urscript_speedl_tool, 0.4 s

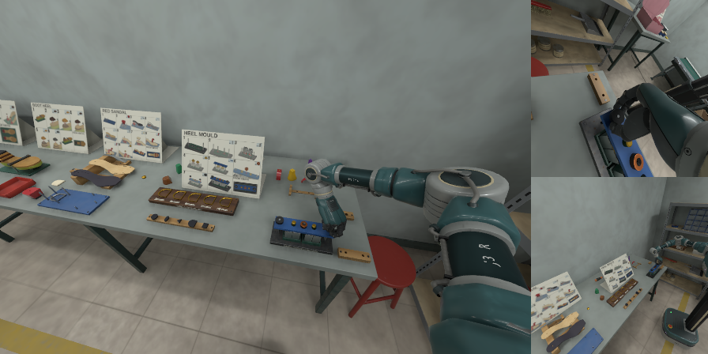R 233 561 363, 2 100 0, 45 0 -89, 23, tips 15 27 124, 24 65 125, 6 66 125, -10 42 57, -22 41 51. Base. Camera 665, 0 66 75, 100 0 0

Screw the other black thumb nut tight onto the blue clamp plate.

speedl(in_tool([0.001, 0.001, 0.000, -0.02, 0.00, 2.07]), a=5)
rq_move(232)
set_thumb([-0.002, 0.001, -0.002])
set_index([0.000, 0.000, 0.000])
set_middle([0.000, 0.000, 0.000])
set_ring([0.000, 0.000, 0.000])
set_little([0.000, 0.000, 0.000])
set_base([0.000, 0.000, 0.000])
